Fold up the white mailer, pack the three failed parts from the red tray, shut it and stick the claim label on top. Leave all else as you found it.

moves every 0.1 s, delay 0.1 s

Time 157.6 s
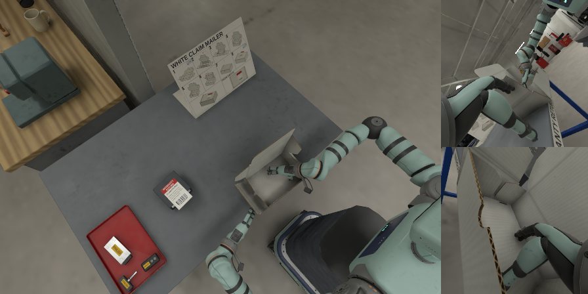C569 R571770316497600501405497530080t514490602i518589604m503590605e655718351 L530753267535578552456563436081t513509604i518412605m503409605e549754178

L498497513491506507500i500497499m500501500
L498497514491506507500
L499495516492505506500
L504488521496504503500
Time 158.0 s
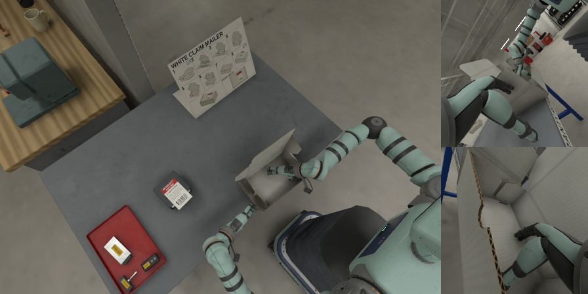C569 R571770316497600501405497530080t514490602i518589604m503590605e655718351 L529752272531588537444548433081t513510603i518410604m504410605e540747184

L509482526500504500500
L511479528502505499500
Rt497506501m503487502 L512481527503505498500i500499500
L514491522504506496500
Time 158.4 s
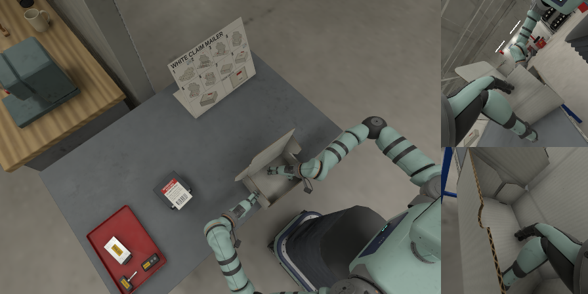C569 R571770316497600501405497530080t514490602i518589604m503590605e655718351 L532745283533588534439548437081t513510603i518410604m504410605e534743195

L515502517505508494500t500499500i500501500m500502500
Rm503486502 L516508515506509493500
L516510515506508494500t500497501i500503501m500503500
L517511513504504496500m500502500
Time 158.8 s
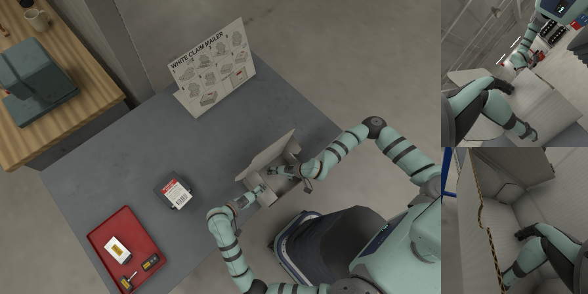C569 R571770316497600501405497531080t514489602i518589604m503590605e655718351 L539746291545581536437558449081t513509603i518411604m503414605e535745204

L516512512t500496501i500504501
L513513510499500502500m500501500
L509512507497500504500i500502500
Rm503486503 L505506504
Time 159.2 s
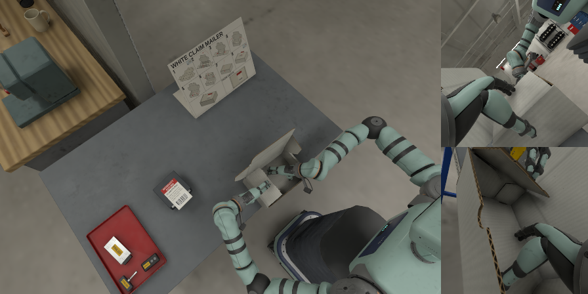C569 R571770316497600501405497531080t514490602i518589604m503590605e655718351 L545752295546581536436559451077t513505605i518416605m503416605e539750208

L502501502499500501500
Lt500501500
Rt496505500
hold
hold
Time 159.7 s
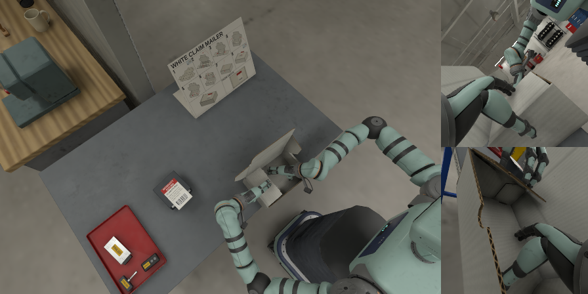C569 R571770316497600501405497531080t514490602i518589604m503591605e655718351 L546752296545582535435557450077t513506605i518416605m503416605e539750209

Rm503485502
Lm501500501
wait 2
Rt496506501 Lm500501500
Rm503485502
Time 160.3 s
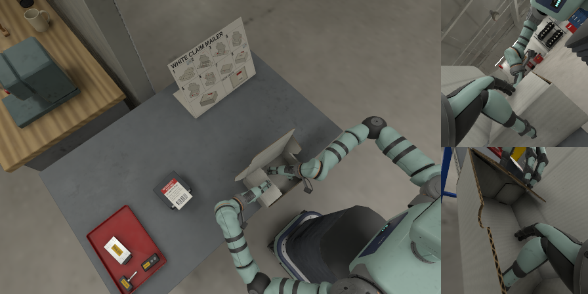C569 R571770316497600501405497531080t514490602i518589604m503590605e655718351 L546752296545582535435557450077t513506605i518416605m504416606e539750209

hold
Rm503484502 L500503502499500502500t500498500i500502500
Rt495507501 L501509505496502504500t500489502i500508501m500504500
L502511506494502506500t501479502i500514502m500508500
L502508505494501508500t501467499i499522501m500512500e499498507
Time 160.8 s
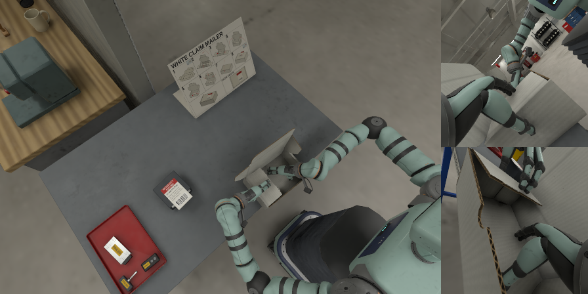C569 R571770316497600501405497531080t514490602i518589604m503590605e655718351 L546755297543585531432553449069t513500606i518420606m504418605e538749210

L502508503494500508500t501472498i499518500
L503513503495500508500t500479498i500510499m500504500
L504515503495500507500t500488499i500499500m500499500
L504513504495500506500t500499500i500496500m500496500
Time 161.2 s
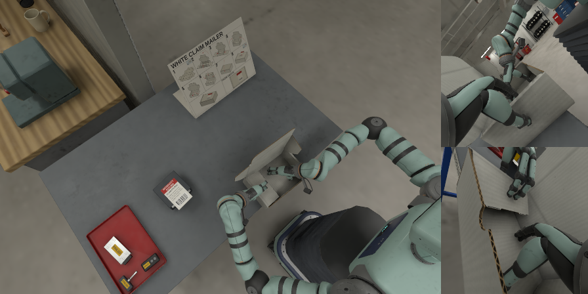C569 R571770316497600502405497531080t512490602i518589604m503589605e655718351 L545759297531592524426539445046t513489606i517434606m504427605e537748212

L504510504495500506500t500501500i500495500m500495500
L503508502495500507500t500501500i500498500
Rt496507501 L501506501495500507500t500494499i500505499m500503500
L500504500494500507500t501498499i500503499m500503500
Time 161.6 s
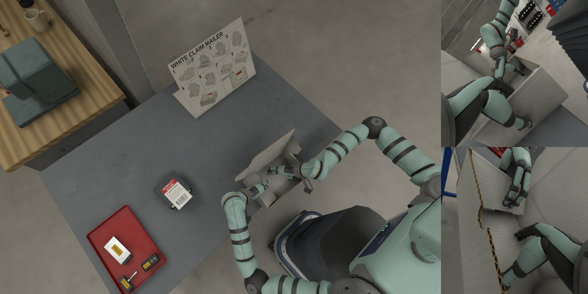C569 R571770316497600501405497531080t513490602i518589604m504589605e655718351 L546763297521596516423526442055t513493606i517428606m504423605e536746213

Rm502485502 L500503500494500508500t500500499
L500503500494500509500t500497500i500505500m500504500
L499502500494500508500t500495500m500505500
L499502500494500508500
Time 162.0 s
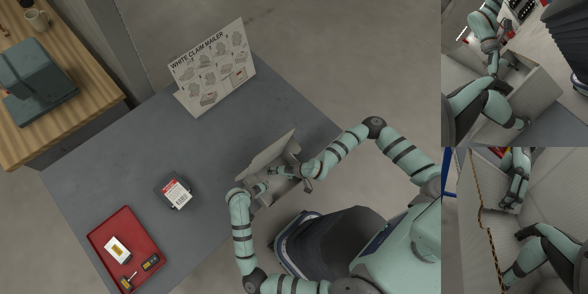C569 R571770316497600501405497531080t513490602i518589604m504590605e655718351 L545765297509599507420511441048t513490605i517431605m504428605e534743214

L499502500494500509500t500495499i500505499m500504499
Rt495506501 L499502499494500508500t500495499i500505499m500504499
L498502499494500507500t500495499i500505500m500504500
L498503499496500505500t500496499i500505500m500504500
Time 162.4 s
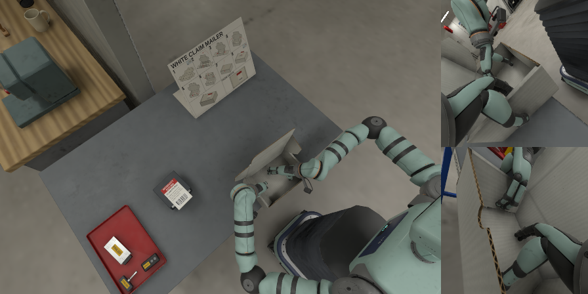C569 R571770316497600501405497531080t513490602i518589604m504589605e655718351 L544766296497600498420496440037t513484604i517435605m504433605e532740216

Rm501486502 L499503499t500496500i500505500
L498501499501500499500i500505500m500503500
Rt495506500 L497500499502500497500t500497500m499503500
L497499498503500496500t500497499i500505499m499503500
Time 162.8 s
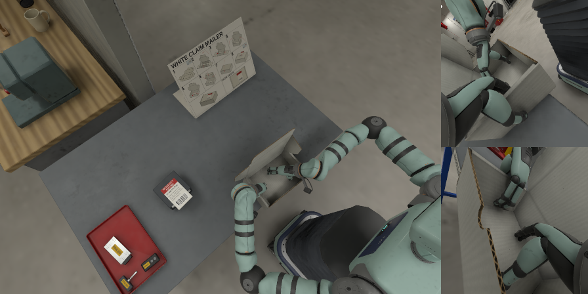C569 R571770316497600501405497531080t513490602i518589604m504589605e655718351 L543767295495600497420494440029t514479604i517439605m504437605e532739216

Rt495505500 L497499498504500495500t500497499i500506499m500503500
L497499498504500495500t500496500i500507499m500504500
L497499499503500495500t500496500i500508499
L497499499503500495500t500495499i500509498m500504499
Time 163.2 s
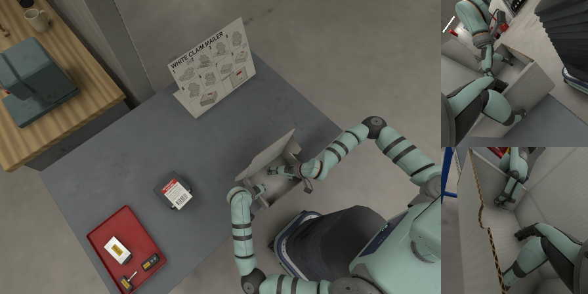C569 R571770316497600501405497530080t513490602i518589604m504590605e655718351 L543766295503600502420503440024t514476603i517440605m503439605e533741214

L498499498504500495500t500494498i500510498m500506498
L497499498503500496500t500493498i500511497
L497499499503500496500t500493498i500512497m500507498
L498499499502500496500t500493498i500513497
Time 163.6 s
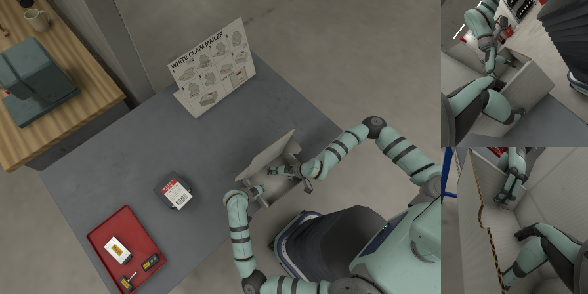C569 R571770316497600501405497530080t513490602i518589604m504590605e655718351 L542766295509599507420512441022t514474603i518440605m503439605e534743212

L498498499501500498500t500492498i500514497
L498498499501500499500t501491498m501508498
Lt501490497i499515496
Lt501490497i499516496
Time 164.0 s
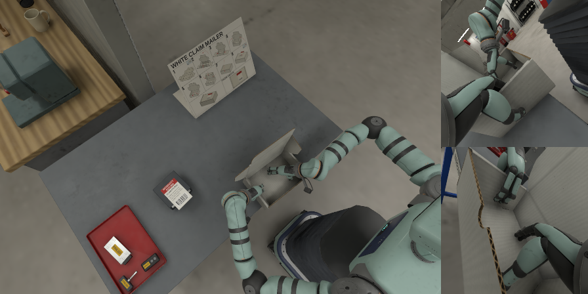C569 R571770316497600501405497530080t513490602i518589604m504590605e655718351 L542766295512599509421515441021t514473603i518440606m504439606e534743211

Lt501489496i499517495m500509497
Lt501488496
Lt501487496i499518495m500509497
Rm500486503 L499499500499500502500t501486495i499518494m500510497
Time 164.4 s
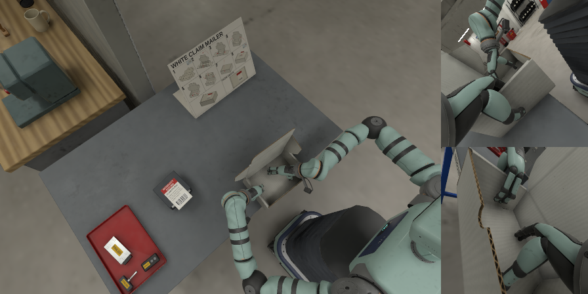C569 R571770316497600501405497530080t513490602i518589604m504590605e655718351 L542766295512599509421515441019t514472603i518441606m504440605e534743211

L500499500495500507500t501485494i499518494e498496506
L501499501492500511500t502482493i500519494m500510497
L501500502491500512500
L501500501492500510500t503480492
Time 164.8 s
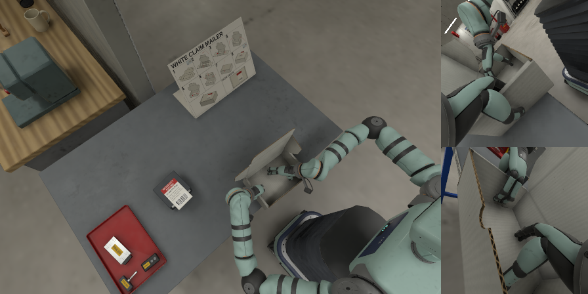C569 R571770316497600501405497530080t513490602i518589604m503590605e655718351 L542766295501600501420501441014t513472603i518445605m503445604e533742213

L499500500497500503500t502478491i499516494
Rm501485502 L498500499502500497500t503477489
L499499499504500494500t503475488i498518493m500507498
L500499500505500494500
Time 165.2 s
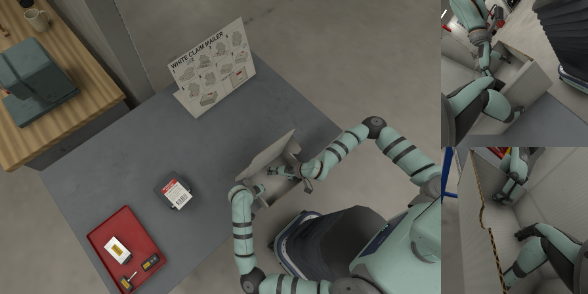C569 R571770316497600501405497530080t512490602i518589604m503590605e655718351 L542767294499600499420498440007t514469602i518450604m503449603e532740215

Rm502486502 L500498501505500494500t503476488i499515494m500506499
L500498501505500493500t503475487i501517493m501506498
L500498501505500493500t504474486i502518492m501507497
L500498501504500495500t505472485i503519492m501508497
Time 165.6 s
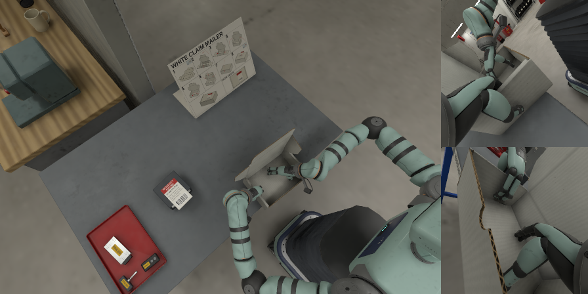C569 R571770316497600501405497530080t512490602i518589604m503589605e655718351 L542767294509599506420511441004t513468602i513452604m503451604e534742212

Rt497505500 L500498502502500497500t505471484i503520491
hold
Rm502487502 Li501521489
L502498502
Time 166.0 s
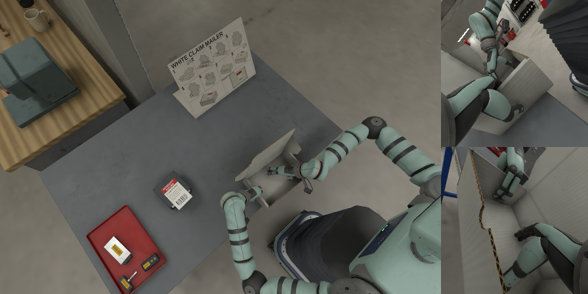C569 R571770316497600501405496530080t512490602i518589604m503589605e655718351 L541767294512599509421515441003t514467602i517451605m504451605e534744211

Rt497505501m502487502
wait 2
Rm502487502 L503498502497500504500t502484493i499511495m500505498
Rt498506501 L503498503494500508500t499500500i500501500m500501500
L503495503494500508500t500501500i500499500m500499500
Rm502488502 L503490502495500507500t500499499
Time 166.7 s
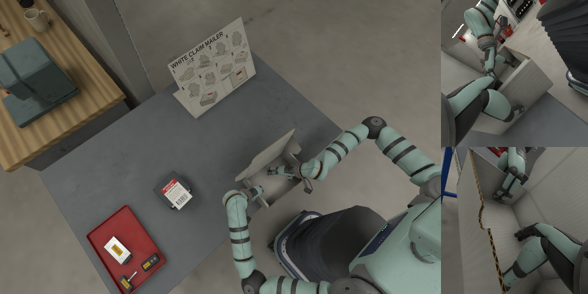C569 R571770316497600501405497530080t512490602i518589604m503589605e655718351 L541766294506600505420508441005t514469603i517451605m504451605e533742212

L502480502t500498499i500499500m500499500
L501471501499500501500m500499500
L500465501t500504500i500494500m500493500
L499465500t500513500i500487500m500487500e492481505
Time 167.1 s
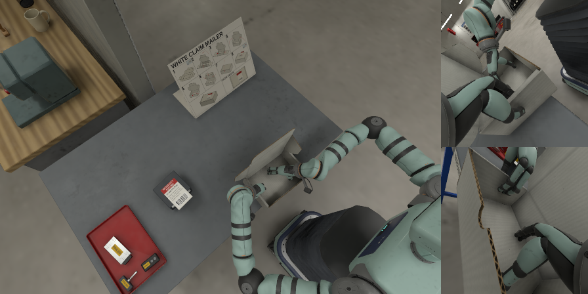C569 R571770316497600501405497530080t513490602i518589604m504589605e655718351 L542759294500600500420500440009t513471603i517450605m504449605e530735214

L491477493t500521500i500483500m500484500e495488498
L483492488t500515501
Rt497505501 L487502491t499507500m499494500
L495508497t499501500
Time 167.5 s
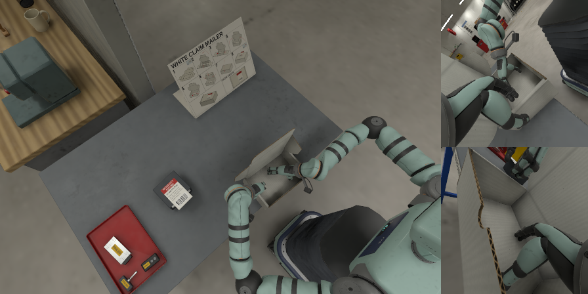C569 R571770316497600501405497530080t513491602i518589604m504590605e655718351 L538749291500600500420500440042t513488604i517434605m504434605e527729213

L499510501
L500510501
L500507500i501500500m500500501
Rt498504500 Lt500500501
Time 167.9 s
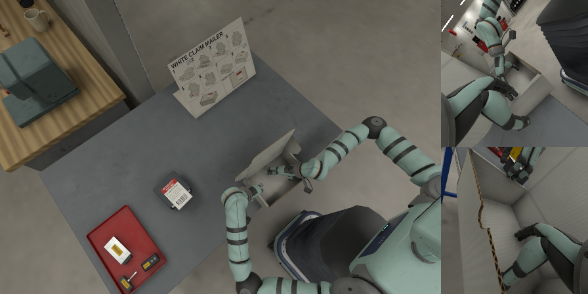C569 R571770316497600501405497530080t513491602i518589604m504590605e655718351 L537752291500600501420501440045t512489604i517432605m503432604e528731212

L499501500i501500501m500499503
L499496500
L500492500
L499488500499500500500t500503500i500497500m500497501
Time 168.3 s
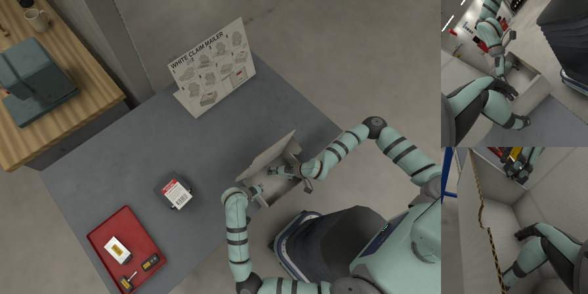C569 R571770316497600501405497530080t513491602i518589604m504590605e655718351 L537751291500600500420501440045t512490605i518432606m503432606e527730212

L491488498500497494500t500505500i500495500m500495500
L483490496500493487500m500496499
Rm501488503 L480491495499491484500
L479491496499491484500
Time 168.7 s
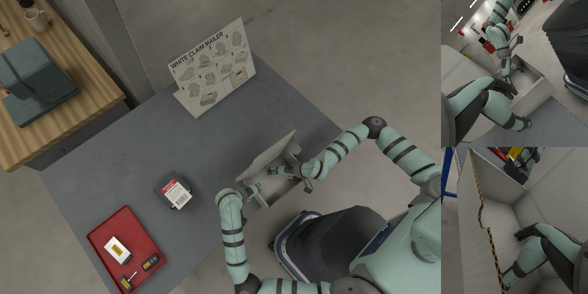C569 R571770316497600501405497530080t513490602i518589604m504589605e655718351 L533746289510599500423508436053t512493605i518428606m503427606e526727211

L479492497499490485500
L479492497499490485500
Rm501488502 L479492498499490486500
L479492500499489486500
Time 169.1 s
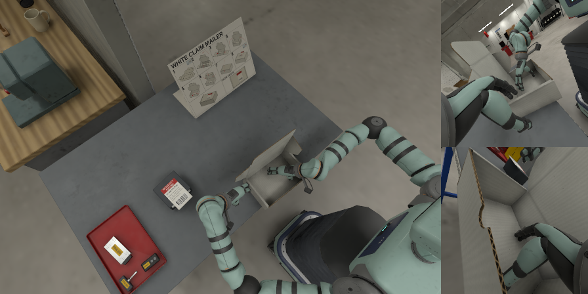C569 R571770316497600501405496530080t513491602i518589604m504590606e655718351 L524742288534594502438524426055t512494605i518427606m503427606e526726209

L480492502498488487500
L481492504497488487500
L482493506497488487500e502503512
L483494508496488488500e504508516
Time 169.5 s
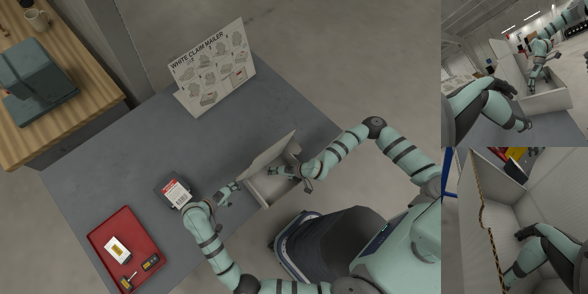C569 R571770316497600501405497530080t513490602i518589604m503590605e655718351 L516739288553585508458534416055t512494605i518427606m503427606e525724211

Rt498505501m501489502 L485495511496488488500e504507517
L488495513496487488500e504505517
L490496515495488488500e504502515
L493497517495488488500e504502516
